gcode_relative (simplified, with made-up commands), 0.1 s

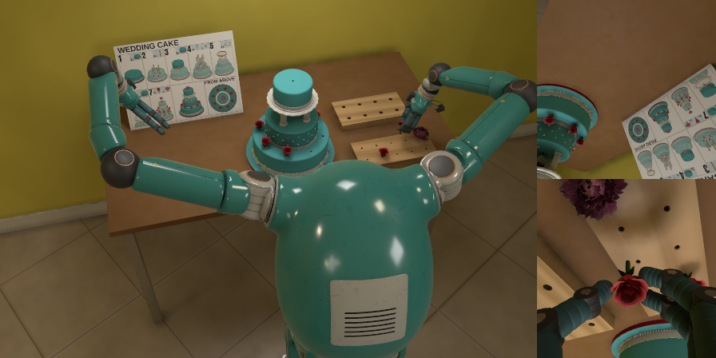R 540 -307 825, 9 29 -95, -97 25 -2, 22, tips 0 -20 145, 12 19 147, -12 19 146. L 449 540 1026, 25 -24 -94, 69 72 0, 126, tips 0 102 126, 12 -101 129, -12 -102 128. Base. Camera -754 281 2104, 65 -6 -76, -10 -99 0

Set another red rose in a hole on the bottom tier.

T1 G91 G1 X-1.4 Y27.0 Z9.9 A0.3 B0.0 C0.8 S7.8
